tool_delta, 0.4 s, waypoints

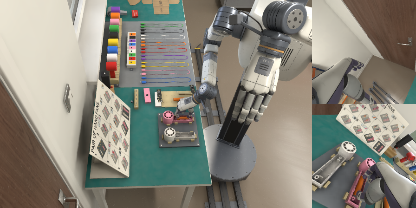R 182 1287 882, 0 100 0, -100 0 -5, 24, tips 15 20 124, 15 74 125, 6 44 75, -10 40 66, -22 39 60. L 243 584 453, 0 100 0, 41 0 91, 96, tips 15 12 123, 21 -106 124, 4 -106 125, -13 -107 122, -28 -104 102. Base. Camera 1342, 2 80 60, 100 -2 0

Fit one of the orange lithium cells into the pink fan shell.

R499500518500500500501t500500500i499500500m500500500r500499500l500500500 L500500500 B500500500
